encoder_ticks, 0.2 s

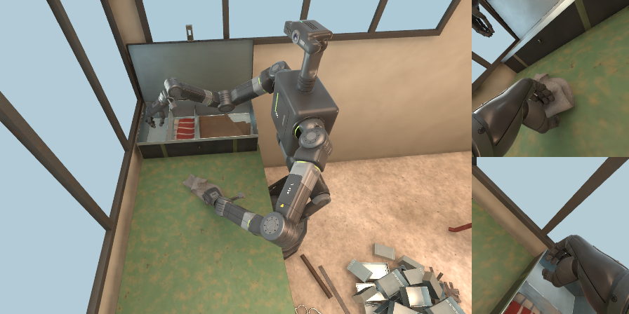R joints 51 16 -18 81 23 -85 7, 630 -209 1064, 7 1 -100, 99 14 7, 17, tips 15 31 124, 21 63 125, 4 63 125, -13 63 122, -27 65 110. L joints 58 51 -100 97 107 -17 -53, 390 128 821, 6 -19 -98, -33 93 -19, 33, tips 15 -22 124, 21 -70 125, 4 -71 124, -13 -71 121, -28 -72 109. Torso joints 393. Base. Camera 392 777 1933, -10 -63 -77, -99 16 0
2627,2230,1849,2970,2312,1080,2133,17,15,31,124,21,63,125,4,63,125,-13,63,122,-27,65,110,2710,2627,908,3147,3265,1857,1443,33,15,-22,124,21,-70,125,4,-71,124,-13,-71,121,-28,-72,109,393,0,0,2048

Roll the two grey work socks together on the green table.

2627,2230,1849,2970,2312,1079,2133,17,15,31,124,21,63,125,4,64,125,-13,63,122,-27,66,110,2678,2625,944,3134,3300,1848,1393,27,15,-25,124,21,-66,125,4,-68,126,-13,-68,121,-28,-67,109,393,0,0,2048
